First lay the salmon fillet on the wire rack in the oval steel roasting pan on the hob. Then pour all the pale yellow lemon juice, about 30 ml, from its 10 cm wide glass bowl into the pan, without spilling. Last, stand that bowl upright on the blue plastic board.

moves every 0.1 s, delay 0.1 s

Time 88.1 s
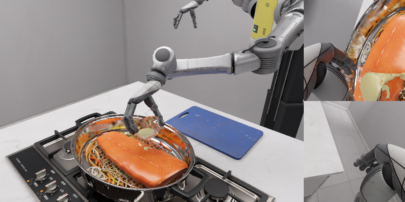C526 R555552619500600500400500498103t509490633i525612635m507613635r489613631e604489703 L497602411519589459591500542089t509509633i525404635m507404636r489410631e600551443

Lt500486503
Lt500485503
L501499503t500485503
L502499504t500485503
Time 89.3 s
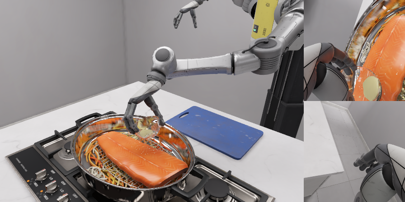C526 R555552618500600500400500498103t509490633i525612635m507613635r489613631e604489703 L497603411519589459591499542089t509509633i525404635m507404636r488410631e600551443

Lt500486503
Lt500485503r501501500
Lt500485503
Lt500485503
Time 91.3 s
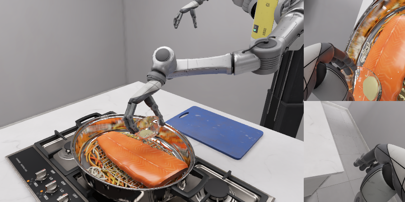C526 R555552618500600500400500498103t509490633i525612635m507613635r489613631e604489703 L497603411519589459591499542088t509509633i525404635m507404636r489410631e600551443

Lt501486503
Lt501486503
Lt501486503
Lt501486503
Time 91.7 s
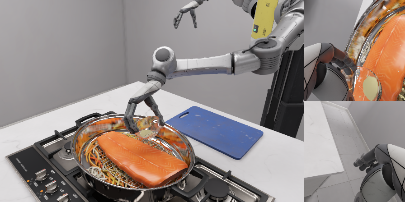C526 R555552618500600500400500498103t509490633i525612635m507613635r489613631e604489703 L497603411519589459591499542089t509509633i525404635m507404636r489410631e600551443

Lt501486503
Lt501486503
Lt501486503
Lt501486503
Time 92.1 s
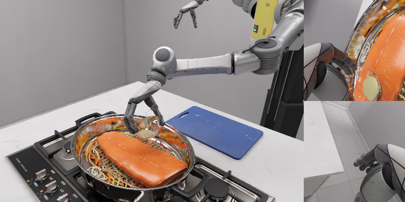C526 R555552618500600500400500498103t509490633i525612635m507613635r489613631e604489703 L497603411519589459591499542089t509509633i525404635m507404636r489410631e600551443

Lt501486503
Lt501486503
Lt501486503
Lt501486503
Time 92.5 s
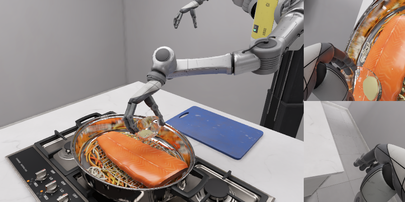C526 R555552618500600500400500498103t509490633i525612635m507613635r489613631e604489703 L497603411519589459591499542089t509509633i525404635m507404636r489410631e600551443

Lt501486503
Lt501486503
Lt501486503
Lt501486503
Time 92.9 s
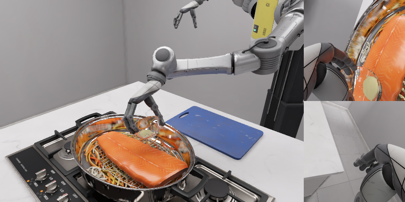C526 R555552618500600500400500498103t509490633i525612635m507613635r489613631e604489703 L497603411519589459591499542089t509509633i525404635m507404636r489410631e600551443

Lt501486503
Lt501486503
Lt501486503
Lt501486503
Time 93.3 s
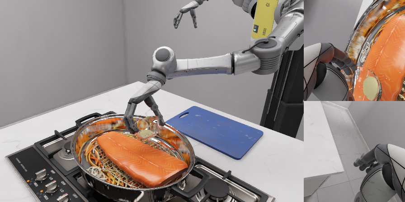C526 R555552618500600500400500498103t509490633i525612635m507613635r489613631e604489703 L497603411519589459591499542089t509509633i525404635m507404636r489410631e600551443

Lt501486503
Lt501486503
Lt501486503
Lt501486503
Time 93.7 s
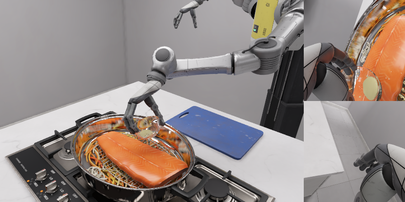C526 R555552618500600500400500498103t509490633i525612635m507613635r489613631e604489703 L497603411519589459591499542089t509509633i525404635m507404636r489410631e600551443

Lt501486503
Lt501486503
Lt501486503
Lt501486503
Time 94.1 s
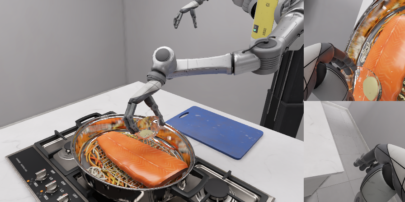C526 R555552618500600500400500498103t509490633i525612635m507613635r489613631e604489703 L497603411519589459591499542089t509509633i525404635m507404636r489410631e600551443

Lt501486503
Lt501486503
Lt501486503
Lt501486503m500505499
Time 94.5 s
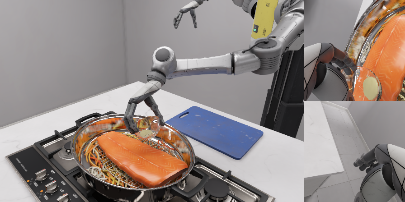C526 R555552618500600500400500498103t509490633i525612635m507613635r489613631e604489703 L497603411519589459591499542089t509509633i525404635m507404636r489410631e600551443

Lt501486503
Lt501486503
Lt501486503
Lt501486503
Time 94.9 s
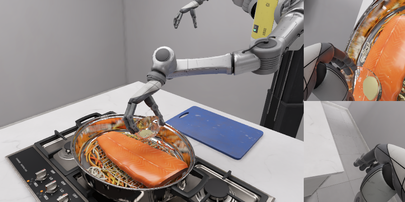C526 R555552618500600500400500498103t509490633i525612635m507613635r489613631e604489703 L497603411519589459591499542089t509509633i525404635m507404635r489410631e600551443

Lt501486503
Lt501486503
Lt501486503
Lt501486503
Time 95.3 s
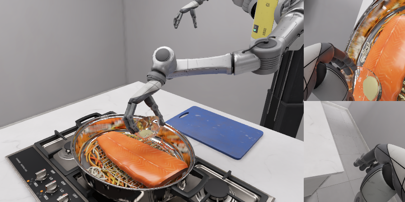C526 R555552618500600500400500498103t509490633i525612635m507613635r489613631e604489703 L497603411519589459591499542089t509509633i525404635m507404635r489410631e600551443

Lt501486503
Lt501486503
Lt501486503
L501498501499500500500t501486503
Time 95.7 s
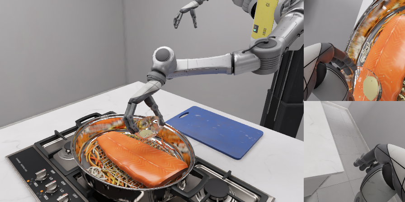C526 R555552618500600500400500498103t509490633i525612635m507613635r489613631e604489703 L497603411519589459591499542089t509509633i525404635m507404635r489410631e600551443

L500498505493500497500t501486503e489498509
L498497508486500493500t501486503
L497497510483500492500t501486503
L496498511482500492500t500486503
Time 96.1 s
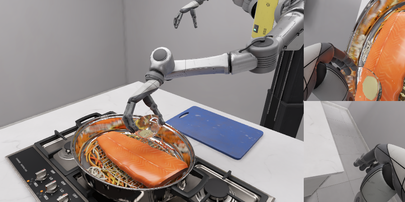C526 R556551618500600500400500498103t509490633i525612635m507613635r489613631e604489703 L497602412524583450591499542089t509509633i525404635m507404635r489410631e597551446

L497498510482500492500t500486503
L498499510482500491500t500486503
L498499510482500492500t501485503m500504500
L498500509483500492500t501485503
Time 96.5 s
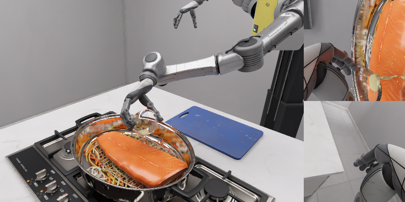C526 R555552619500600500400500498103t509490633i525612635m507613635r489613631e604489703 L495602415533564431591499542089t509509633i525404635m507404635r489410631e590553455

L500499506490500495500t501486503
Lt500486503
L502499501499501500500t500486503
L502499500t500486503
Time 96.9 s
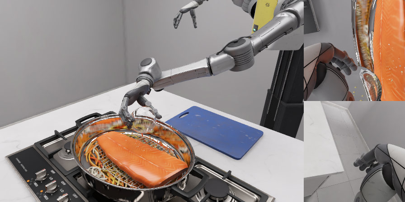C526 R555552619500600500400500498103t509490633i525612635m507613635r489613631e604489703 L494601417537550422591499543089t509509633i525404635m507404636r489410631e586555462

L502499500500500500500t500486503
Lt500486503
Lt500486503
L502498501t500486503
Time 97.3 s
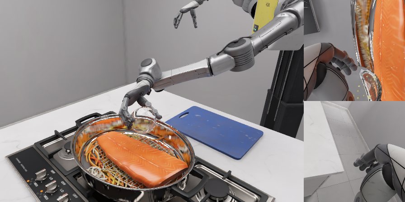C526 R556552618500600500400500498103t509490633i525612635m507613635r489613631e604489703 L494601417537550422591499542089t509509633i525404635m507404636r489410631e586555462

Lt500486503
Lt500486503
Lt500486503
Lt500486503
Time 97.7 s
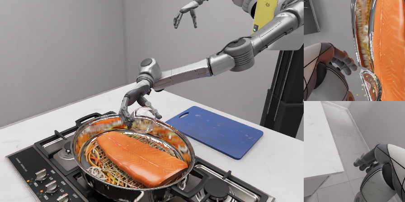C526 R556552619500600500400500498103t509490633i525612635m507613635r489613631e604489703 L494601417537550422591499542089t509509633i525404635m507404636r489410631e586555462

Lt500486503
L504497503503500501500t500486503
L515491509512501506500t500486503
L528485516521501510500t500486503e536490451
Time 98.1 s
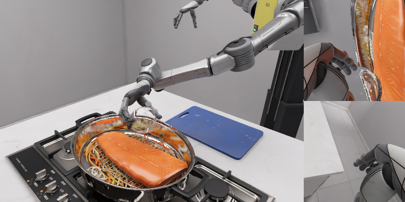C526 R555552619500600500400500498103t509490633i525612635m507613635r489613631e604489703 L495601418537551422591499542089t509509633i525404635m507404636r489410631e586555461

L542481523529502513500t500486503e549489443
L550482529533502514500t500486503e558492447
L556484533535502514500t500486503e564495453
L557490536536502514500t500486503e568496460
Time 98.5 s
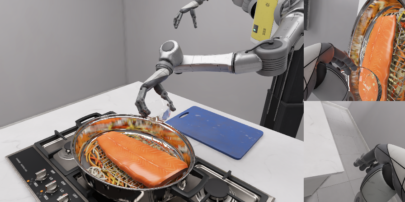C526 R556551618500600500400500498103t509490633i525612635m507613635r489613631e604489703 L510596428521582447592500538089t509509633i525404635m506404636r489410631e608551437

L557498537536502513500t500486503e571495466
L557505537536503512500t500486503
L555514536535503511500t500486503
L548518531531502510500t500486503
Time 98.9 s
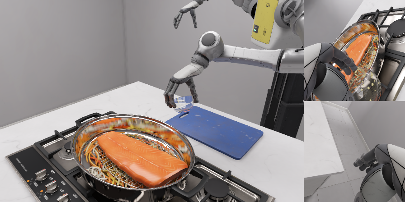C526 R555552618500600500400500498103t509490633i525612635m507613635r489613631e604490703 L533596446501600495594501534089t509509633i525404635m506404636r489410631e640549421

L529513518520501506500t500486503
L511504506t500486503
Lt500486503
Lt500486503
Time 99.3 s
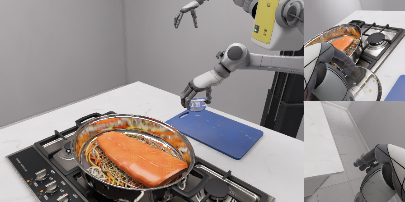C526 R556551618500600500400500498103t509490633i525612635m507613635r489613631e604490703 L546601455491597524595501532089t509509633i525404635m506404636r489410631e658550419

L501499501500500499500t500486503
Lt500486503
Lt500486503
Lt500486503
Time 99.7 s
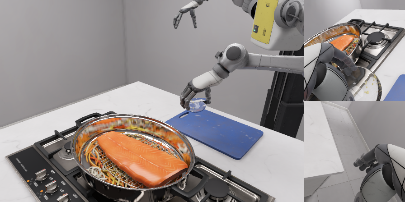C526 R555552618500600500400500498103t509490633i525612635m507613635r489613631e604490703 L545601455492597525595499532089t509509633i525404635m506404636r489410631e658550419

Lt500486503
Lt500486503
L506504505503500501500t500486503
L520518514510501504500t500486503
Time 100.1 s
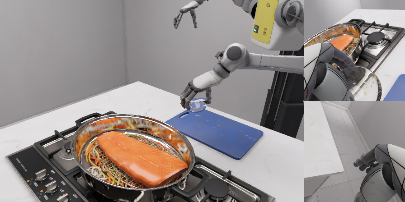C526 R555552618500600500400500498103t509490633i525612635m507613635r489613631e604490703 L546601455492597525595499532089t509509633i525404635m506404636r489410631e658550419

L533530521516502506500t500486503
L538535524518502506500t500486503
L537536524519502506500t500486503
L533538522519502506500t500486503
